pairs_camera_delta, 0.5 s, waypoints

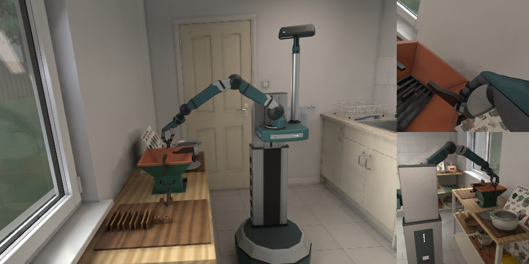R -194 64 1597, 1 99 15, -100 1 1, 4, tips 15 37 124, 21 55 124, 4 56 125. Base. Camera 668, -6 -97 -23

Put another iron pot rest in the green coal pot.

position x=+1 y=+16 z=+3 rotation rx=-0.1 ry=+0.0 rz=+0.3 grip=-4 thumb thumb_x=+4 thumb_y=+30 thumb_z=-14 index index_x=-1 index_y=-19 index_z=-9 middle middle_x=+0 middle_y=-10 middle_z=-4 | base forward=+0 left=+0 turn_left=+0.0
